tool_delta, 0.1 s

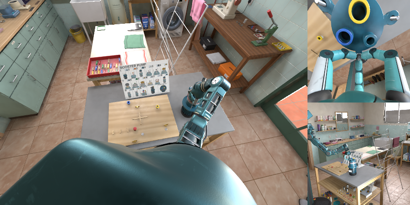R 268 644 422, 0 100 0, 57 0 -82, 14, tips 0 -15 137, 14 8 136, -13 7 136. Base. Head 34 57. Camera 900, 0 84 54, 100 0 0

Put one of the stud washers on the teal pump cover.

R500500500500500500486t500501499i499499499m501499499 B500500500
